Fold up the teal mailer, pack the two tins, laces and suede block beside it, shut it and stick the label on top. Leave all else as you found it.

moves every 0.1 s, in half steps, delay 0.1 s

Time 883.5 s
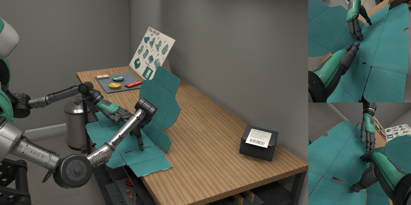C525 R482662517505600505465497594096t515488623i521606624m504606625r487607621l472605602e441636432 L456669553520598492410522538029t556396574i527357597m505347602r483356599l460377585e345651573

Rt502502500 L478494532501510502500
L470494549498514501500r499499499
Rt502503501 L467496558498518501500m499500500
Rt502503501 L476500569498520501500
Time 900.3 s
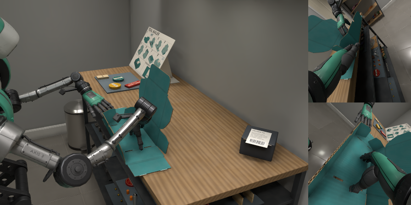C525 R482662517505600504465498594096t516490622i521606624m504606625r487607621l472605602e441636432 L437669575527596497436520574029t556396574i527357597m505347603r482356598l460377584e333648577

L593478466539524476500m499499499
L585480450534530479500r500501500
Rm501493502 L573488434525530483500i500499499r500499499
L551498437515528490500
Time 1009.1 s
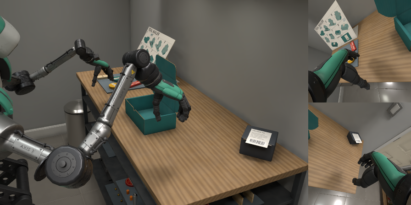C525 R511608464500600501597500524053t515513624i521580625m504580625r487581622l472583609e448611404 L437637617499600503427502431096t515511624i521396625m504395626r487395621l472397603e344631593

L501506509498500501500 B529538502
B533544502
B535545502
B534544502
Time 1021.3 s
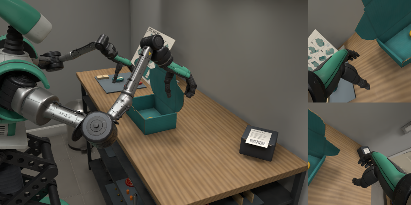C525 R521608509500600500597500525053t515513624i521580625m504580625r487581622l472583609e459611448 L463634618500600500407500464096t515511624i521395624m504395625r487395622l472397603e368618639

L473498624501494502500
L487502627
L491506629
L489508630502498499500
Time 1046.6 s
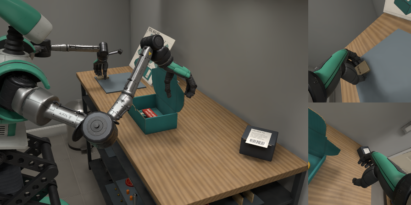C525 R521608509500600500597500525053t515513624i521580625m504580625r487581622l472583609e459611448 L425660699500600500535500406036t515481624i521430625m504430625r487431622l473434609e353602646

L502456499t499487498i500508498r500502499
L506430491500502500500
L518424473500508500500
L533438449500518500500
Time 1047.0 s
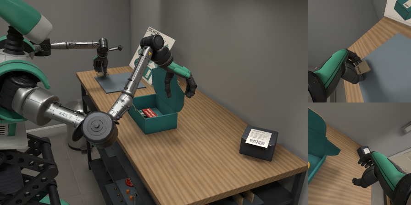C525 R521608509500600500597500525053t515513624i521580625m504580625r487581622l472583609e459611448 L425652699500600500535500406035t516480625i521430625m504430625r487431622l473433609e352600646

L552458424500528500500
L562478403500534500500
L568488389500538500500e513496498
L563492383500540500500e518496498
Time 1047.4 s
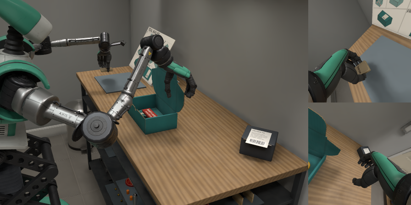C525 R521608509500600500597500525053t515513624i521580625m504580625r487581622l472583609e459611448 L436642681500600500514500401035t515480625i521430625m504430625r487431622l473433609e355598646

L555492378498542501500e522498497
L549494376497542499500e522502497
L543494374497542499500e522502497
L539492372500542500500
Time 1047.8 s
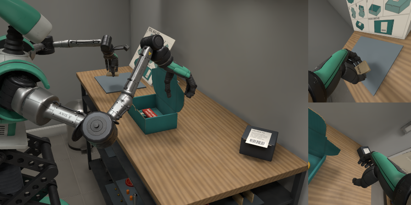C525 R521608509500600500597500525053t515513624i521580625m504580625r487581622l472583609e459611448 L448641656500600500485500401035t515480625i521430625m504430625r487431622l473433609e359598645

L539492372500542500500
L543492374497542499500
L549494376497542499500e555502485
L552494376498542501500e561500480
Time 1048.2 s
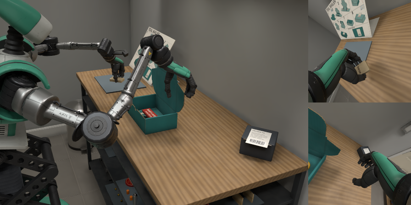C525 R521608509500600500597500525053t515513624i521580625m504580625r487581622l472583609e459611448 L455640633500600500459500409035t515480625i521430625m504430625r487431622l473433609e366600644

L549492376500542500500e565500475
L542494373500542500500e563502472
L538494373499542498500t499486497i499507499r501501500e563502468
L543492377499538498500e566502463
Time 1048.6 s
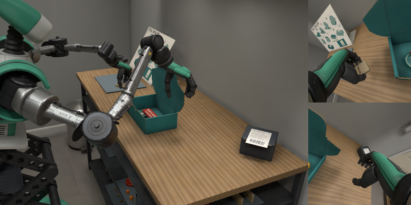C525 R521608509500600500597500525053t515513624i521580625m504580625r487581622l472583609e459611448 L466639603499600501431500428035t515480625i521430625m504430625r487431622l473433609e382600637

L555492388497536499500e572500454
L573492398498532501500e576498444
L591492410500528500500e578494433
L599494414499526498500e577492424
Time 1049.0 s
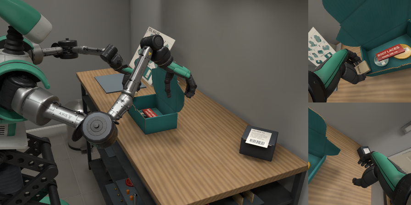C525 R521608509500600500597500525053t515513624i521580625m504580625r487581622l472583609e459611448 L476637583499600500417499445035t515480624i521429626m504430625r488431622l473433609e394600629

L602494415499524498500e573492415
L583494430499520498500e555494427
L545496463
hold
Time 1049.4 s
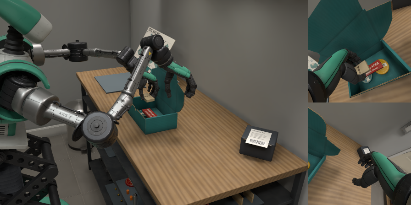C525 R521608509500600500597500525053t515513624i521580625m504580625r487581622l472583609e459611448 L497636564499600500408499461035t515480624i521429626m504430625r488431622l473433609e410598611

hold
L499498503499500498500
L502520499
L503564498
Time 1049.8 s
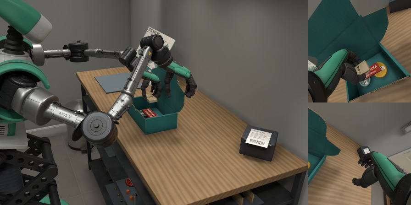C525 R521608509500600500597500525053t515513624i521580625m504580625r487581622l472583609e459611448 L497636564500600500408500461035t515480624i521429626m504430625r488431622l473433609e410598612

L503592498500502500500
L502584499
L502554499e499518498
L499524498
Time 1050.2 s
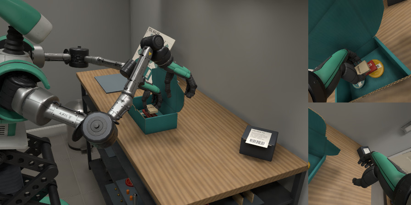C525 R521608509500600500597500525053t515513624i521580625m504580625r487581622l472583609e459611448 L498651564499600500407499462035t515480624i521429626m504430625r488431622l473433609e409605611

hold
hold
hold
Rt500504500i500499500m500499500r500498500l500497500 Lt500493499i500504499m500503499r500501500
Rt501511499i500495500m500497499 Lt500499500i500501500m500501500r500501500
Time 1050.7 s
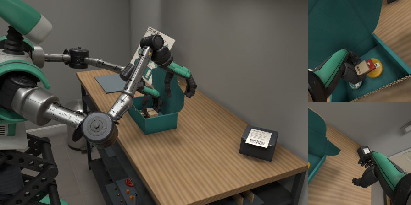C525 R521608509500600500597500525053t515513624i521580625m504580625r487581622l472583609e460611448 L498654564500600500407500462035t514480624i521430626m504430625r488431622l473433609e409605611

Rt500503500i500499500m500499500r500498500 Lt500501500i500499500m500499500r500499500l500499500
Rt500499500i500499500m500498500 Lt500501500i500498500m500498500r500498500l500498500
Lt500502500i500498500m500497500r500497500l500497500
L500498500t500502500i500497500m500497500r500497500l500496500
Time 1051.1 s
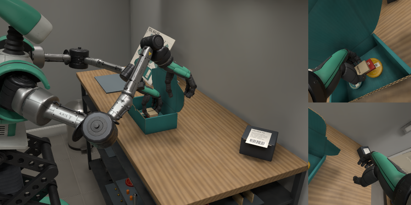C525 R521608509500600500597500525046t515517624i521578625m504578625r487579622l472580609e460611448 L498654564500600500407500462039t514482624i521428626m503428625r488429622l473432609e409606611

Lt500507500i500492500m500492500r500490500l500488500
Lt500504500l500487500
hold
Lm501498500
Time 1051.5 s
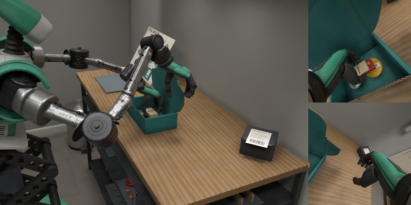C525 R521608509500600500597500525047t515516624i521578625m504578625r487579622l472580609e460611448 L498654564500600500407500462052t514487624i521420626m503421625r488420622l473420609e409606611

Lt501500500
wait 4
L498498501
L498486501
L500462500
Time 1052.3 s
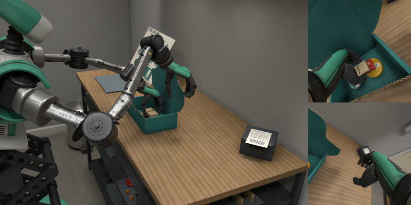C525 R521608509500600500597500525047t515516624i521578625m504578625r487579622l472580609e460611448 L498654564500600500407500462053t515487624i521420626m504420625r488419622l473418609e409606611

L500438500
L499420498
L487408495500498500500
L461398485500496500500e497454509
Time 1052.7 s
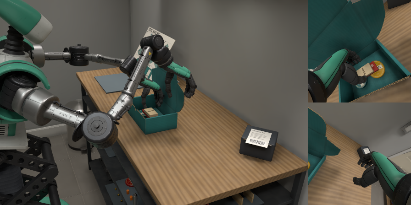C525 R521608509500600500597500525047t515516624i521578625m504578625r487579622l472580609e460611448 L498643564500600500407500462053t515487624i521420626m504420625r488419622l473418609e410601611

L442394479502496499500e493450514
L439392481502496496500e490450517
L453392491504498492500e492452510
L482388505505500489500e493450504
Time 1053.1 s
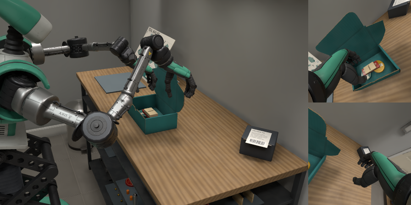C525 R521608509500600500597500525047t515516624i521578625m504578625r487579622l472580609e459611448 L488622560502600501408502460053t515487624i521419626m504420625r488419622l473418609e408592614

L510388518505504489500e496450498
L536392529504504492500e501452487
L557402534503504493500e506456477
L573416537502502492500e511456466
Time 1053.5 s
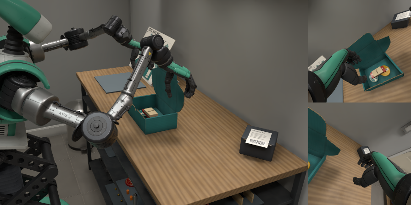C525 R521608509500600500597500525047t515516624i521578625m504578625r487579622l472580609e459611448 L489599564509600504408510461053t515487624i521419626m504420625r488419622l473418609e408581613

L583442538503502491500
L591478538504500492500
R493512507502488499500 L577502532503500493500
R477538523502462496500 L544508519
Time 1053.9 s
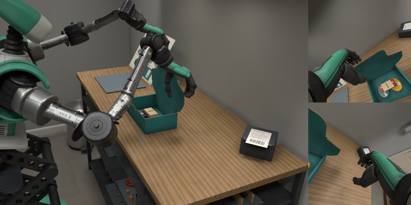C525 R521608509500600500597500525047t515516624i521578625m504578625r487579622l472580609e459611448 L506586571513599506408515463053t515487624i521419626m504420625r488419622l473418609e411575605

R462558537504442495500
R453560544506434494500
R451556545507434493500
R449554549507432493500
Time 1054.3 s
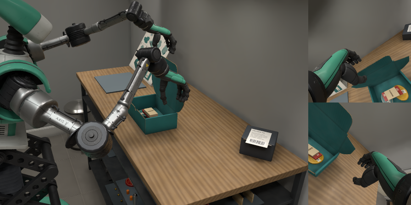C525 R515617516502600503583496556047t515516624i521578625m504578625r487579622l472580609e455618443 L511587574515599506409516463053t515487624i521419626m504420625r488419622l473418609e412575602

R449550554507432493500
R452542554507432493500
R456536549508432494500
R464532543508432497500
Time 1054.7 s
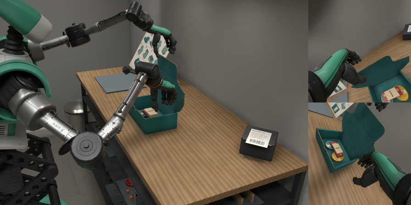C525 R503629528505599511541488590047t515516624i521578625m504578625r487579622l472580609e451626442 L511587574515599506409517463053t515487624i521419626m504420625r488419622l473418609e412575602

R470530537506434498500
R471528532506434498500
R476522521504444499500
R487510509503470501500
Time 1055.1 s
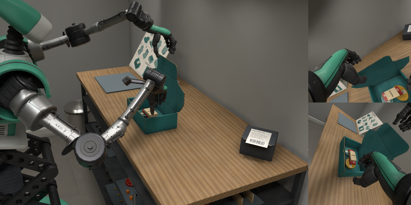C525 R497634534500599516501484599047t515516624i521578625m504578625r487579622l472580609e452628447 L511587574515599506409517463053t515487624i521419626m504420625r488419622l473418609e412575602

R497502502
R499500498500500500500
hold
hold
hold
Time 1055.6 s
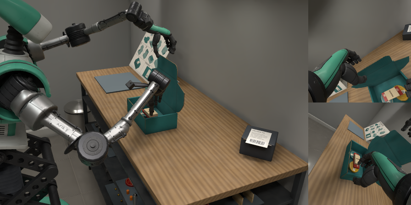C525 R495636536498598517488483598047t515516624i521578625m504578625r487579622l472580609e452629450 L511587574515599506409517463053t515487624i521419626m504420625r488419622l473418609e412575602

R500500500
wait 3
L500500500e508524494
Le514542488
Le518550480
L501500502e514544478
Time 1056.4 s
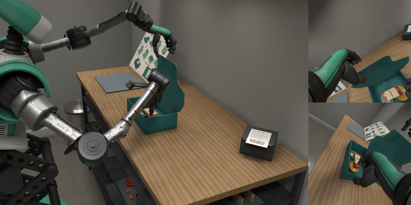C525 R495636536498599517488483598047t515516624i521578625m504578625r487579622l472580609e452629450 L511587573516599506409517463053t515487624i521419626m504420625r488419622l473418609e414580601

L498504501e513544477
R500500500 Le514540471
L500502500501500502500e512534471
L500502500e507518481
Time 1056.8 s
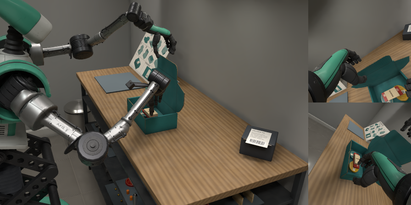C525 R496636536498599517488483598047t515516624i521578625m504578625r487579622l472580609e452629450 L511587574516599506409517463053t515487624i521419626m504420625r488419622l473418609e417589596

R500498500 Le503506493
hold
hold
hold
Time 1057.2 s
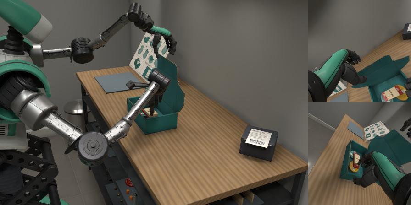C525 R496636536498599517488483598047t515516624i521578625m504578625r487579622l472580609e453629450 L512587574515599506409516463053t515487624i521419626m504420625r488419622l473418609e418591594

R498536501 L501512502t500495500i500505500m500505500r500505500l500504500e497504509
R497568502500498500500 L502526503501500497500e495512518
R494574502 L502534503501498497500t500495500i500505500m500505500r500505500l500504500e492520520
R493554500 L502532506501498497500t500496500i500506500m500505500r500505500l500504500e494520516
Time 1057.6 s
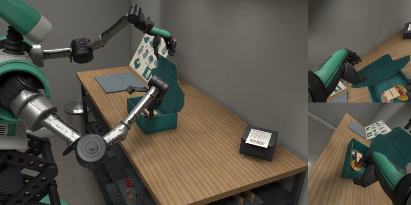C525 R495643536498599517487483598047t515516624i521578625m504578625r487579622l472580609e451631449 L512590574516599507409517463046t515484624i521423626m504423625r488422622l473421609e417592596

R488534496 L501534504t500496500i500506500m500505500r500506500l500504500
R484518494 L501530504501500497500t500496500i500506500m500505500r500506500l500504500
R489506495 L501520502t500496500i500506500m500505500r500506500l500504500
L500508500502500499500t500496500i500506500m500505500r500506500l500504500
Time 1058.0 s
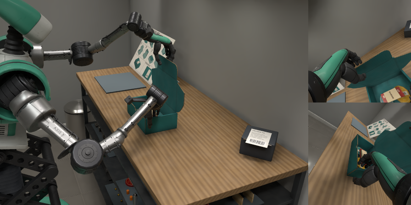C525 R493651535498599517487483598047t515516624i521578625m504578625r487579622l472580609e447635446 L512597575518598507409519462034t515479625i521431626m504430625r488430622l473426609e416597599

Lt500495500i500506500m500505500r500506500l500505500
Lt500495500i500507500m500505500r500506500l500505500
Lt500495500i500507500m500505500r500506500l500505500
Lt499495500i500507500m500505500r500506500l500505500
